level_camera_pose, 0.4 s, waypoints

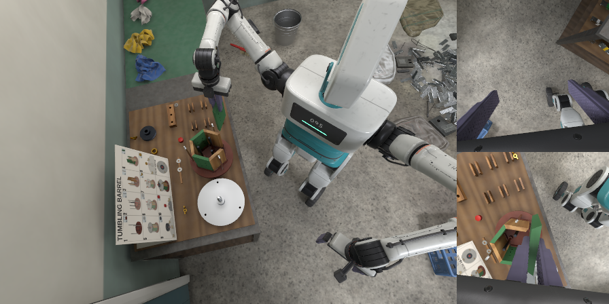R -119 793 544, 1 100 1, 96 0 -29, 13. L 290 923 2, 0 100 0, -76 0 65, 128. Base. Camera 1163, -9 91 40, 100 10 0
R470698386501600501596500471013 L573731250500600500424500565128 B500500500

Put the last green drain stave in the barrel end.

R473708374500600500599500517000
